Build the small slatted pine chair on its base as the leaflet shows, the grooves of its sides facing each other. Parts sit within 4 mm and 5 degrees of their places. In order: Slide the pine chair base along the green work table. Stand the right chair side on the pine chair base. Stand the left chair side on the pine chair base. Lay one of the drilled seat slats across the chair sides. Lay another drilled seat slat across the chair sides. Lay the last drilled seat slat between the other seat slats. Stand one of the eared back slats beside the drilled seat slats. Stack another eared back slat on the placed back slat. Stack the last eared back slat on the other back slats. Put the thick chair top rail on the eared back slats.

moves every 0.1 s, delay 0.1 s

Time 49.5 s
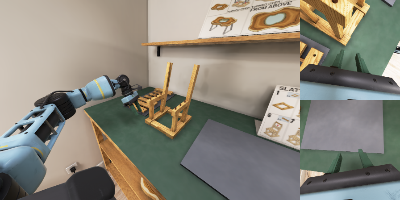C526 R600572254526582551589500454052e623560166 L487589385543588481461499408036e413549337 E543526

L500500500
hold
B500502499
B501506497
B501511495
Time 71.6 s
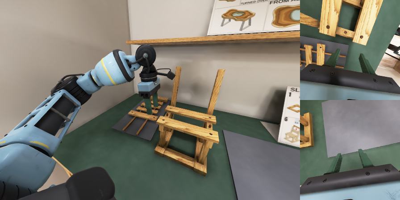C526 R600572254526582551589500454052e623560166 L507560349511599494459499409059e430536342 E543526

L484524542501500503500
L485523542502500503500
L485523542502499503500
L484523542502499503500
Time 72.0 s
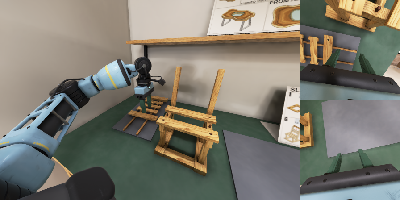C526 R600572253526582551589500454052e623560166 L500571367507600496460499408059e428539342 E543526

L484524543
L484524542502499502500
L485523541502499503500
L487520537502500503500
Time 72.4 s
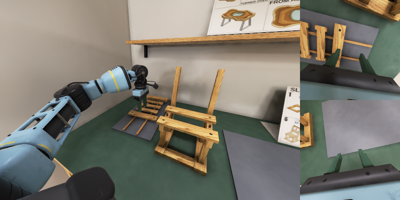C526 R600572254526582551589500454052e623560166 L492581386503600498461499408059e430543342 E543526

L490516530502500502500
L493511520
L497505510
hold
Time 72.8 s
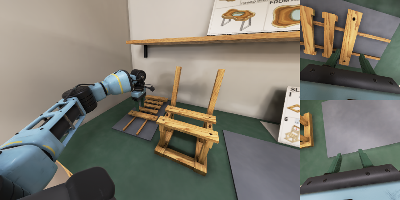C526 R600572253526582551589500454052e623560166 L487588399500600499461499408059e435544344 E543526

hold
hold
hold
L501509501e500501500
